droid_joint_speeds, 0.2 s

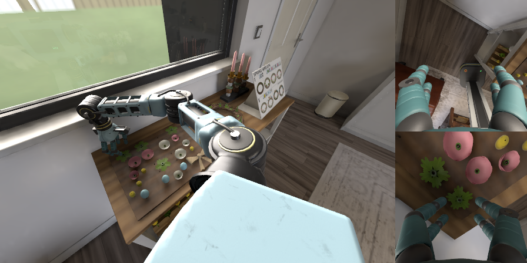R joints 75 43 -77 70 -101 89 94, 572 -290 84, -1 0 -100, -39 92 0, 50, tips 19 -33 131, 19 33 131, -19 33 131, -19 -33 131. L joints 112 36 -99 76 -74 98 -50, 543 199 283, 0 0 -100, 0 -100 0, 112, tips 19 66 131, 19 -66 131, -19 -66 131, -19 66 131. Torso joints 700. Base. Head -67 45. Camera 87 -75 582, 27 -65 -71, -92 -39 0

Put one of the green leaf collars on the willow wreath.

[0.00, 0.03, -0.03, 0.05, -0.02, -0.07, -0.70, 0.55, 0.000, 0.000, 0.000, 0.000, 0.000, 0.000, 0.000, 0.000, 0.000, 0.000, 0.000, 0.000, 0.00, 0.00, 0.00, 0.00, 0.00, 0.00, 0.00, 0.00, 0.000, 0.000, 0.000, 0.000, 0.000, 0.000, 0.000, 0.000, 0.000, 0.000, 0.000, 0.000, 0.000, 0.000, 0.000, 0.00, 0.00, 0.00]
